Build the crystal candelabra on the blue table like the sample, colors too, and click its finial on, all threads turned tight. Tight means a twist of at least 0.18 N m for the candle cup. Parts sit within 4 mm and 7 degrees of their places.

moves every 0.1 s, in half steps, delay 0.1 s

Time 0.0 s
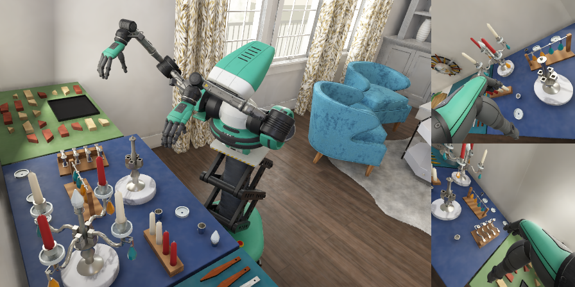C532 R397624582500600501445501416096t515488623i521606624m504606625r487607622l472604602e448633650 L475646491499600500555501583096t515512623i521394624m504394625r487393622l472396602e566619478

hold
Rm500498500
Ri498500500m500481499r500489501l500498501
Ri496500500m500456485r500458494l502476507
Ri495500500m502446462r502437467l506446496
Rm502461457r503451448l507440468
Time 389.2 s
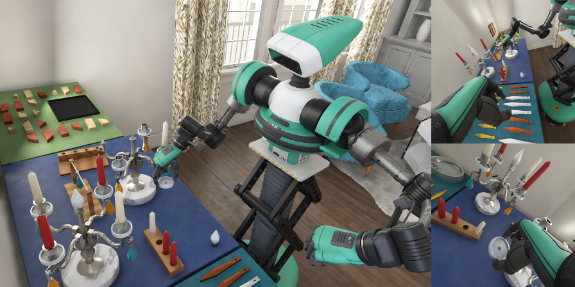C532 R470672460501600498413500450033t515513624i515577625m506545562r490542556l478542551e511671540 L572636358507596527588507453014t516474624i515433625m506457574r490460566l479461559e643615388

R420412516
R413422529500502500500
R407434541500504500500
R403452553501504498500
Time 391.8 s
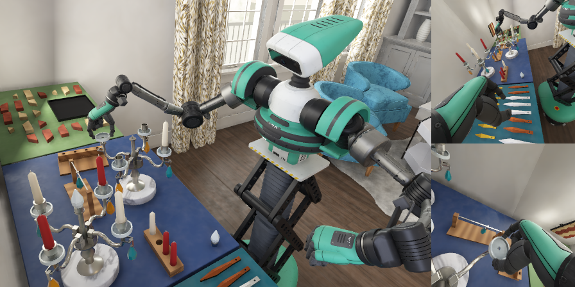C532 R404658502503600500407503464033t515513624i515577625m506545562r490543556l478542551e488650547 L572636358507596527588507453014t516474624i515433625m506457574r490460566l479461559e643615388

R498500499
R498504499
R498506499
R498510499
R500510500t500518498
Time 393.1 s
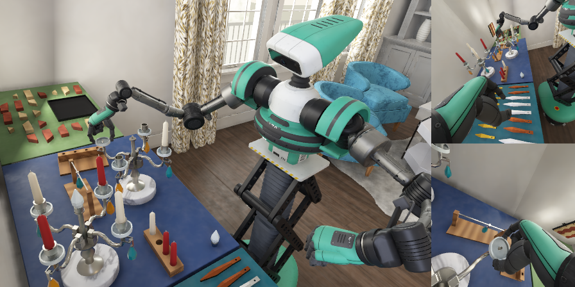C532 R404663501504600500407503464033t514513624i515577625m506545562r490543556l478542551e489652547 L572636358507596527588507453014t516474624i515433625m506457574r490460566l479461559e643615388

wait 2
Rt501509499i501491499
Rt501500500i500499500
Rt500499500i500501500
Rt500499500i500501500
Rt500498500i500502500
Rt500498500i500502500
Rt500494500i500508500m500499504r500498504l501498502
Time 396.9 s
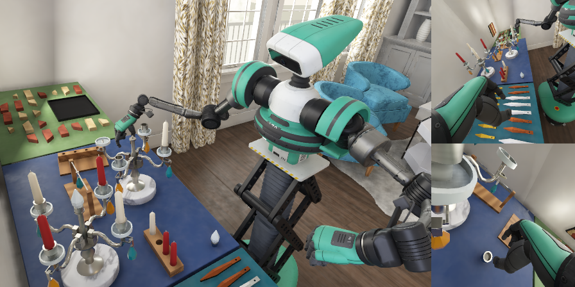C532 R413697547500600500423500436027t515517624i515576625m506544574r490540566l479539560e511664572 L572636358506596527588507453014t516474624i515433625m506457574r490460566l479461559e643615388

R504542506
R503530503
R502518501
hold
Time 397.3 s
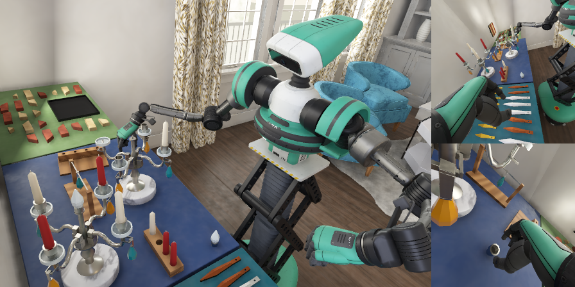C532 R414707549500600500425500434027t515517624i515576625m506544574r490540566l479539560e513665572 L572636358507596527588507453014t516474624i515433625m506457574r490460566l479461559e643615388

hold
hold
hold
R498512499503500499500
R498524499
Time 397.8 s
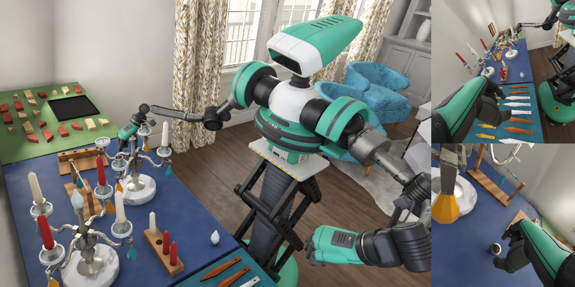C532 R415708550500600500425500434027t515517624i515576625m506544574r490540566l479539560e513666572 L572636358507596527588507453014t516474624i515433625m506457574r490460566l479461559e643615388

R499532497
R501532498
R500526500
R501518503
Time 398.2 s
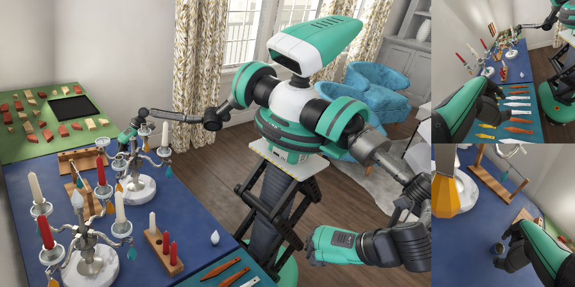C532 R414713549501600501425501434027t515517624i515576625m506544574r490540566l479539560e513666571 L572636358507596527588507453014t516474624i515433625m506457574r490460566l479461559e643615388

R500508500
hold
R500500500
hold
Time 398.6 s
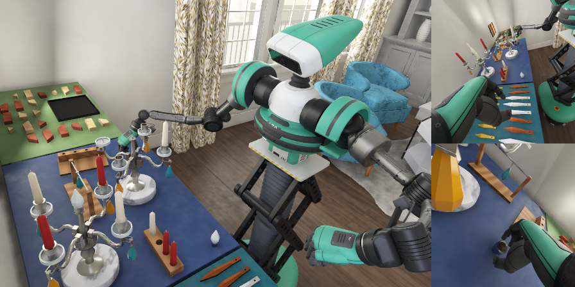C532 R414716549501600501425501434027t515517624i515576625m506544574r490540566l479539560e513666570 L572636358507596527588507453014t516474624i515433625m506457574r490460566l479461559e643615388

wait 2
Rt500503500i500498500
Rt500505500i500496500
Rt500505500i500496500
Rt500504500i500496500
Rt500504500i500496500
Rt500504500i500496500
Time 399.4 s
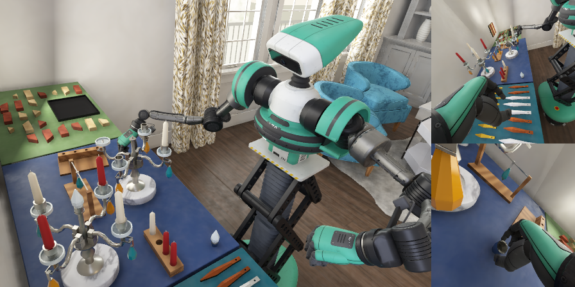C532 R414716549501600501425501434020t515523624i515572625m506544574r490540566l479539560e513666570 L572636358507596527588507453014t516474624i515433625m506457574r490460566l479461559e643615388

Rt500504500i500496500
Rt500499500i500496500
Rt499500500i499500500
Rt500507499i500494499m500500499r500500499l500500499
Rt501514497i502488497m500500497r500500497l500500497
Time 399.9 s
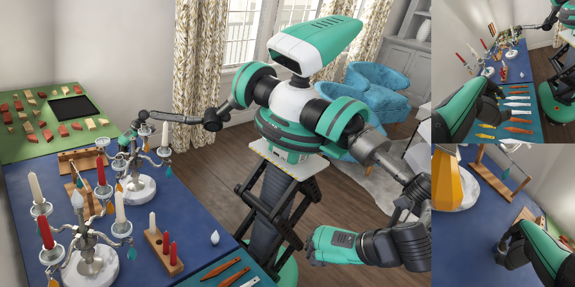C532 R414716549501600501425501434016t515524625i515568625m506544574r490540566l479539560e513666570 L572636358507596527588507453014t516474624i515433625m506457574r490460566l479461559e643615388

Rt501518495i502484495l501500497
R500498500t501516495m500500497r500500497
R500488500t501517495i502483495m500500497r500500497l501501498
R500474500m500500497r500500497l500500498
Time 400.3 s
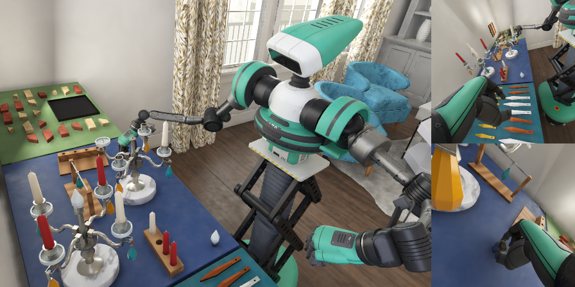C532 R414716549501600501425501434013t515527624i515566625m506544571r490540563l479539557e513666570 L572636358507596527588507453014t516474624i515433625m506457574r490460566l479461559e643615388

R499460496499498502500m500500497r500500497l500500498
R499450491497498501500m500500497r500500497l500500498
R500434483492494504500
R498416476489492507500t502517495m500500497r500501498l500501498
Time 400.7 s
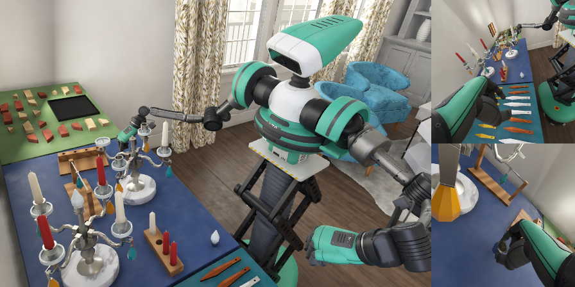C532 R414709548500600500426500433013t515527624i515566625m507544567r490540559l479540554e513666571 L572636358507596527588507453014t516474624i515433625m506457574r490460566l479461559e643615388

R497400467486490510500e489496496
R495390460486488510500
R493386453487486508500m500501498r499501499l500501499
R490384450489484507500
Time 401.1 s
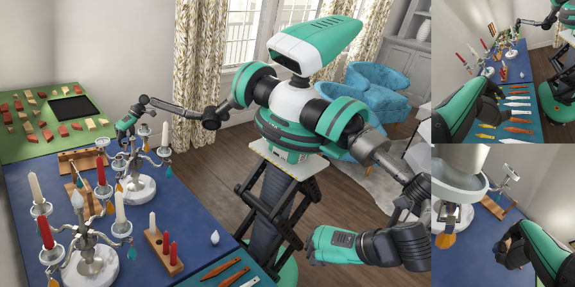C532 R413691542495600492431490429013t515527624i515566625m507544564r490541558l479541552e511665571 L572636358507596527588507453014t516474624i515433625m506457574r490460566l479461559e643615388

R489388447494484504500
R487392440499482502500r500501499l500500499
R484396431503482497500
R480404423506480496500
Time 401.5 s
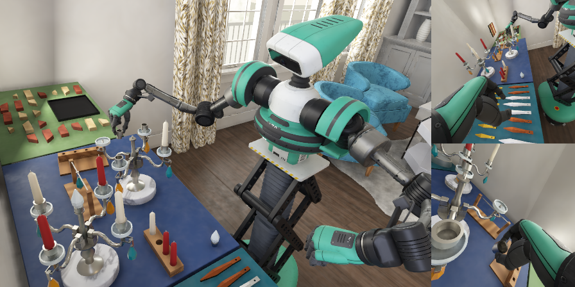C532 R411668531492599487439485422013t515527624i515566625m507545563r490542557l478542551e502658570 L572636358507596527588507453014t516474624i515433625m506457574r490460566l479461559e643615388

R476420411511478493500
R473440403513478492500
R475470408513482492500
R479496422511484493500
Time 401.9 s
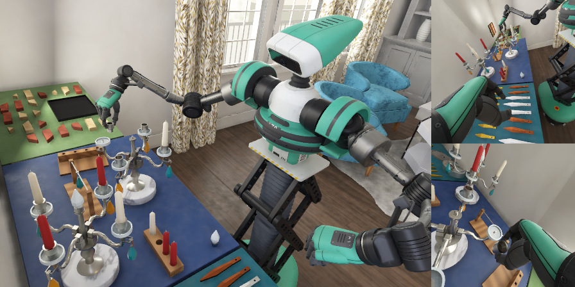C532 R407653514499600494451494413013t515527624i515566625m507545563r490542556l478542551e487644561 L572636358507596527588507453014t516474624i515433625m506457574r490460566l479461559e643615388

R486512444508488494500
R490514463506492496500
R496510482503496499500
hold
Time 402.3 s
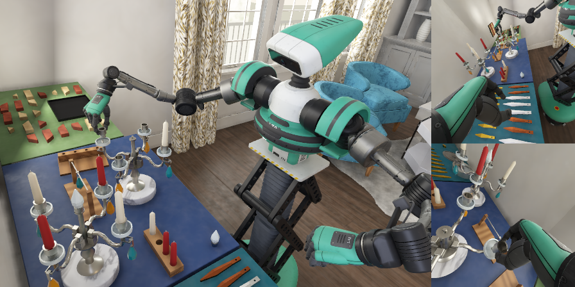C532 R404653502504600501459502409013t515527624i515566625m507545563r490542556l478542551e481637551 L572636358507596527588507453014t516474624i515433625m506457574r490460566l479461559e643615388

hold
hold
R499500502
R499502504496500499500
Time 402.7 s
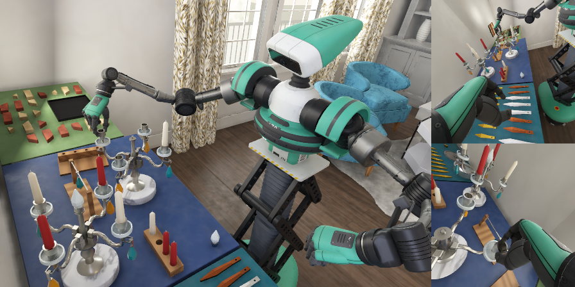C532 R404654501504600501459502409013t515527624i515566625m507545563r490542556l478542551e481637550 L572636358507596527588507453014t516474624i515433625m506457574r490460566l479461559e643615388

R501506504
R501508503
R502508501
R501508498
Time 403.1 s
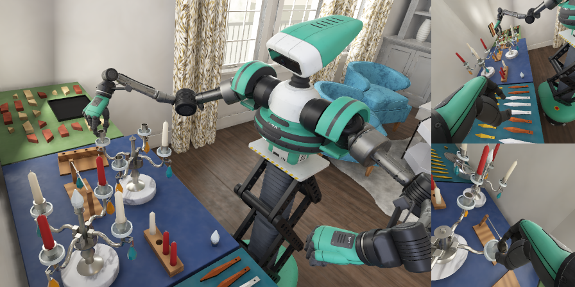C532 R404655502504600499459501409013t515527624i515566625m507545563r490542556l478542551e481638550 L572636358507596527588507453014t516474624i515433625m506457574r490460566l479461559e643615388

R501508498
R500508500
R502506501
hold
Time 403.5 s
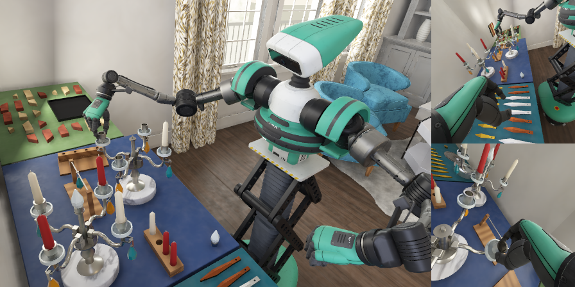C532 R404657502504600499460501409013t515527624i515566625m507545563r490542556l478542551e481639551 L572636358507596527588507453014t516474624i515433625m506457574r490460566l479461559e643615388

hold
hold
R500500500500512500500t502519495i503481494r500501500
R500500500500528500500
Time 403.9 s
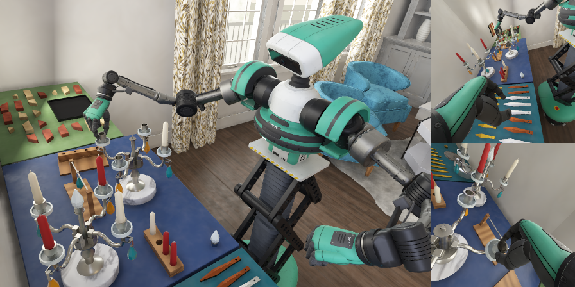C532 R404657502504600499459501409013t515527624i515566625m507545563r490542556l478542551e482639551 L572636358507596527588507453014t516474624i515433625m506457574r490460566l479461559e643615388

R502500501502552501500
R502500501502572501500t503520494e524540511
R502500501502586501500
R500500500503590499500
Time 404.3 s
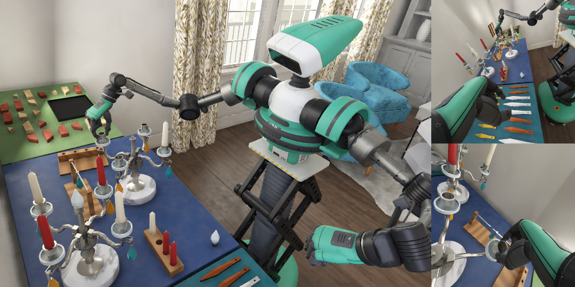C532 R404658502503600499428501431013t514528624i515566625m507545563r490543556l478542551e485644553 L572636358507596527588507453014t516474624i515433625m506457574r490460566l479461559e643615388

R500500500504592499500
R501500498504592499500
R501500498504592499500
R501500498503592499500
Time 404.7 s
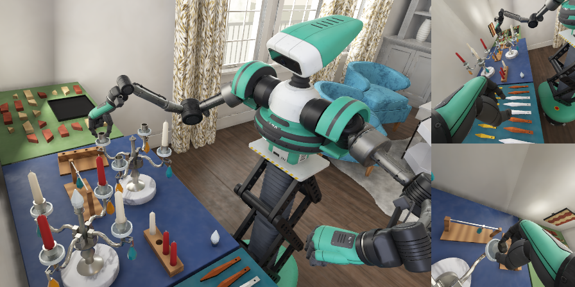C532 R404657502503600499401502487013t514528624i515566625m507545563r490543556l478542551e487649551 L572636358507596527588507453014t516474624i515433625m506457574r490460566l479461559e643615388

R501500498504594499500
R501500498504592499500
R501500498504586499500
R501500498504578499500
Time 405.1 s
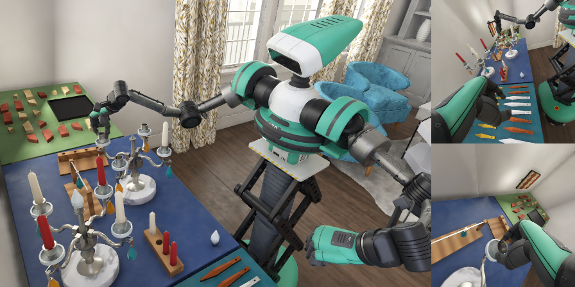C532 R404657502502600499412502548013t514528624i515566625m507545563r490543556l478542551e485647539 L572636358507596527588507453014t516474624i515433625m506457574r490460566l479461559e643615388

R503500499503560499500
R502500501503540499500
R502500501503520499500
hold
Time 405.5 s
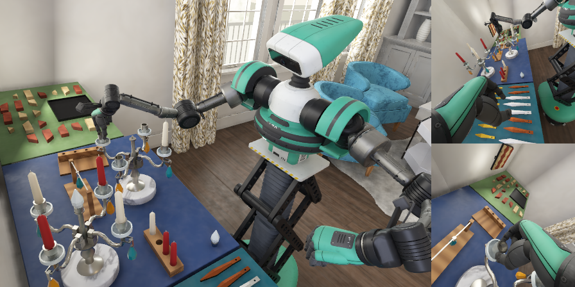C532 R404657502502600500436501577013t514528624i515566625m507545563r490543556l478542551e484641529 L572636358507596527588507453014t516474624i515433625m506457574r490460566l479461559e643615388

hold
R500500500500492500500t503515496i502485496
R500500500498482499500t501505499i501495499
R500502500498460499500t500499500i500501500
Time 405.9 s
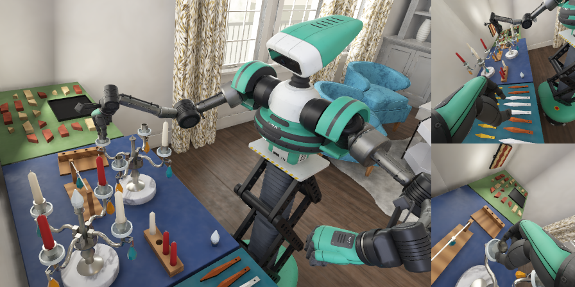C532 R404657502502600501435501576013t515528624i515567625m507545563r490543556l478542551e483641528 L572636358507596527588507453014t516474624i515433625m506457574r490460566l479461559e643615388

R500502500497436501500t499499500i500501500
R499500502496410501500t499498500i500501500
R499500502496392501500t499498500i500501500
R499498502496384501500t499497500i500502500e513518583
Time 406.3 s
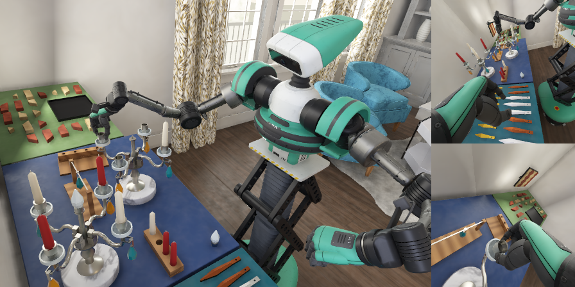C532 R404658502502600500407502537017t515525624i515569625m507545563r490543556l478542551e485647537 L572636358506596527588507453014t516474624i515433625m506457574r490460566l479461559e643615388

R502498501496382501500i500501500m500500501
R500496500494384500500t500498500m500499504r500499502l500499501
R500498500494382500500m500498507r500498506l501498505
R497500501494382500500i501500500m500499507r500499504l501498505
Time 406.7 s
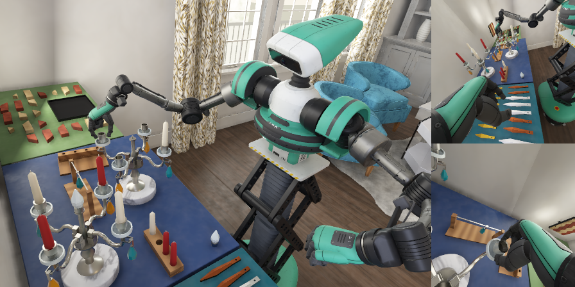C532 R404658501503600500409503458020t514523624i514571625m507544565r490542557l478541552e487648551 L572636358506596527588507453014t516474624i515433625m506457574r490460566l479461559e643615388

R497500501494382500500m500500505r500500504
R498498499494386500500m500501503r500500502l500500502
R500498500494390500500m500500502r500500502l500500502
R503498499494410500500t501500500m499500502r500500502
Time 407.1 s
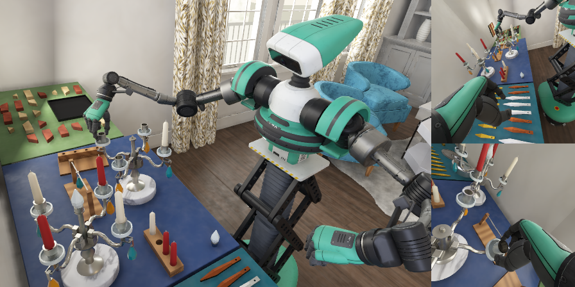C532 R404658502504600500466501406020t514522624i515571626m507544572r490542562l478539556e482639551 L572636358507596527588507453014t516474624i515433625m506457574r490460566l479461559e643615388

R503496499496436501500r500500502l500500502
R503498499497466501500m500500502
Rr500499501l501500502
Rr500499501
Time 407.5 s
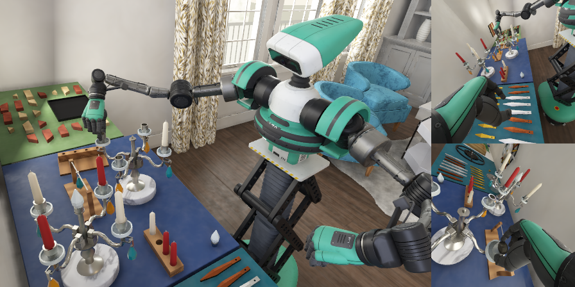C532 R404658501505600499505498400020t515522624i516571626m506543574r490542565l478539559e476625543 L572636358507596527588507453014t516474624i515433625m506457574r490460566l479461559e643615388

hold
Rr500499501
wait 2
R499500502
hold
R497500501
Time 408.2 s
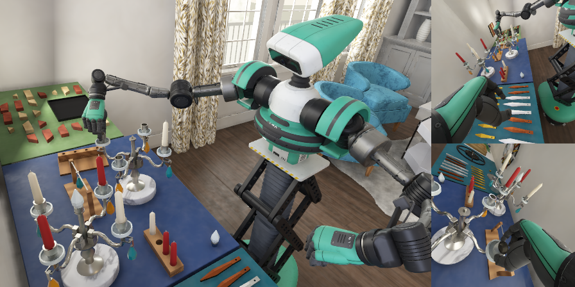C532 R404658501505600499505499400020t515522624i516571626m506543574r490540566l479539560e476625543 L572636358507596527588507453014t516474624i515433625m506457574r490460566l479461559e643615388

hold
hold
hold
R502498501502500501500t500505500i500495500
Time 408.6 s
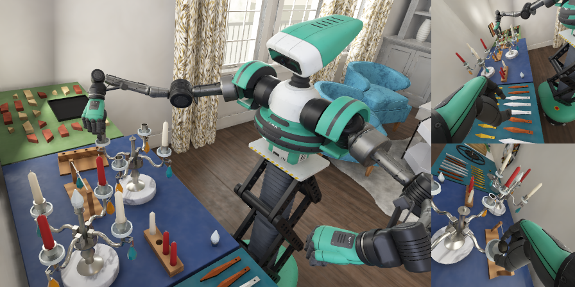C532 R404658502505600499505499400020t515522624i516571626m506543574r490540566l479539560e476625543 L572636358507596527588507453014t516474624i515433625m506457574r490460566l479461559e643615388

R502498501502502501500
R500498500502504501500t500505500i500495500
R500498500502506501500t500503499i500496499
R500498500502506501500t501510497i501489497m500500498r500500498l500500498
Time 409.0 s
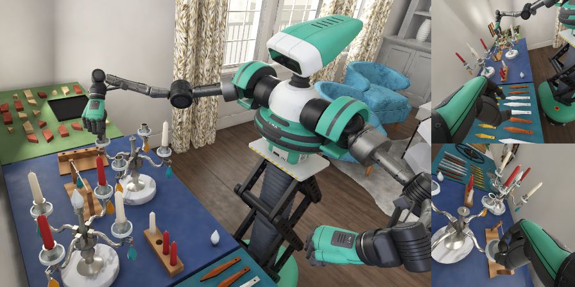C532 R404658502504600500503500400015t515525625i516567626m506543574r490540566l479539560e476625543 L572636358507596527588507453014t516474624i515433625m506457574r490460566l479461559e643615388

R500498500502508501500t501517495i502482494m500500497r500500497
R500498500500514500500t502520494i503481493m500500497r500500497l501500497
R499498502500528500500t502520494i503481494m500500497r500500497
R499498502503550499500m500500497r500500497l501500497
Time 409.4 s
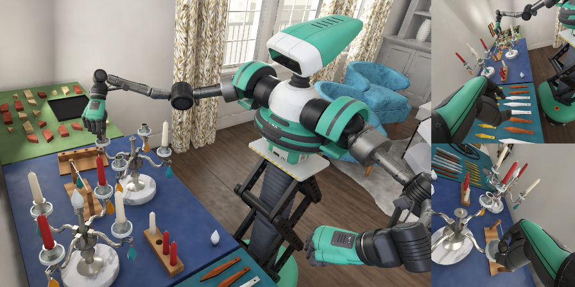C532 R404658501504600501495501400013t515526624i516565625m507543571r490540563l479539557e477628544 L572636358507596527588507453014t516474624i515433625m506457574r490460566l479461559e643615388

R499498502503572499500m500500497r500500497
R500498500502588501500m500500497r500500497l500500498
R500498500502596501500m500500497r500500497l500500498
R500498500504598499500e526546516
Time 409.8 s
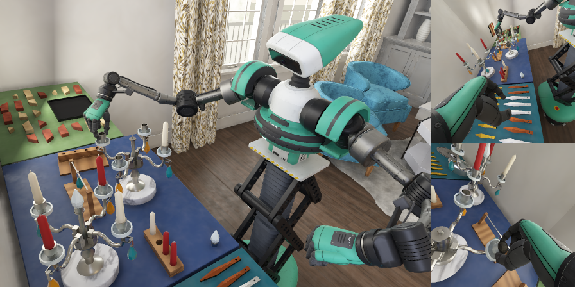C532 R404658502504600500447502415013t515527624i516566625m507543567r491540559l479539554e482639552 L572636358507596527588507453014t516474624i515433625m506457574r490460566l479461559e643615388

R500498500504598499500m500500497r500501498l500501498
R501498498503598499500
R501498498503598499500
R500498500503598499500t503520495m500501498r499501499l500501499
